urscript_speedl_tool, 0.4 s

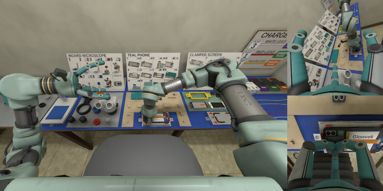R 32 566 295, 0 100 0, 87 0 -50, 0, tips 0 -8 133, 7 4 133, -6 3 134. L -168 269 301, 90 26 36, 38 -3 -92, 142, tips 0 82 147, 71 -41 147, -71 -41 147. Base. Head 0 49. Camera 600, 0 75 66, 100 0 0

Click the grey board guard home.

speedl(in_tool([-0.003, -0.001, 0.032, 0.00, 0.00, 0.00]), a=5) # right
rq_move(255) # right
set_thumb([0.000, 0.022, -0.019]) # right
set_index([-0.031, -0.019, -0.028]) # right
set_middle([0.032, -0.021, -0.031]) # right
speedl(in_tool([0.000, 0.001, 0.000, 0.00, 0.00, 0.00]), a=5) # left
rq_move(0) # left
set_thumb([0.000, 0.000, 0.000]) # left
set_index([0.000, 0.000, 0.000]) # left
set_middle([0.000, 0.000, 0.000]) # left
set_base([0.000, 0.000, 0.000])
set_head([0.00, 0.00])
